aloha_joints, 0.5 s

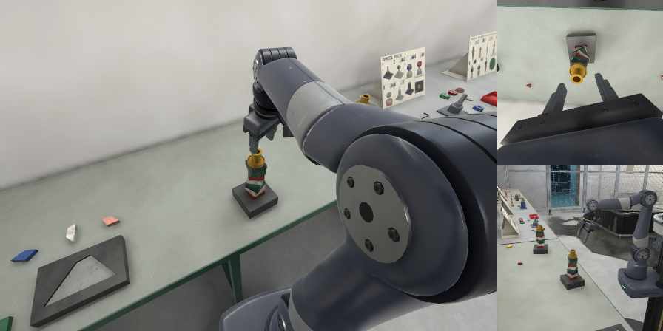R joints 3 6 87 0 72 145, 458 -20 334, 25 -1 -97, -51 85 -14, 57. Torso joints 537. Base. Camera 19 133 705, 69 -18 -70, -25 -97 0
[0.053, 0.102, 1.519, 0.003, 1.263, 2.532, 0.52, 0.537, 0.000, 0.000, 0.000]

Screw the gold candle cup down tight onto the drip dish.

done
